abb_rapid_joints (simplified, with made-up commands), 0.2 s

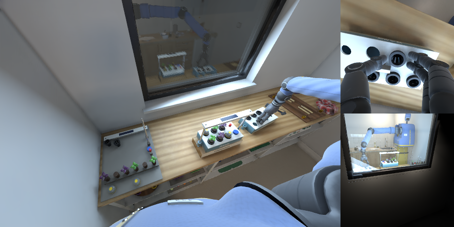R joints 89 75 -120 64 -61 12 -30, 601 -928 99, 0 0 -100, -38 93 0, 52, tips 0 -38 177, 15 37 178, -15 37 178. Torso joints 931. Base. Camera 133 -29 886, 66 -14 -74, -21 -98 -1
MoveAbsJ [88.6,75.5,-119.7,64.4,-61.2,12.3,-29.9], v10, fine, tool0;
g_MoveTo 52.2;
Set_thumb [0.0,-37.8,176.8];
Set_index [15.2,37.1,177.9];
Set_middle [-15.2,36.6,178.3];
Set_torso [930.8];
Set_base [0.0,0.0,0.0];

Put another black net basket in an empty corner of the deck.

MoveAbsJ [90.5,76.3,-119.0,65.5,-63.6,11.2,-30.2], v150, fine, tool0;
g_MoveTo 53.8;
Set_thumb [0.0,-39.8,176.8];
Set_index [15.2,38.1,177.9];
Set_middle [-15.2,37.6,178.3];
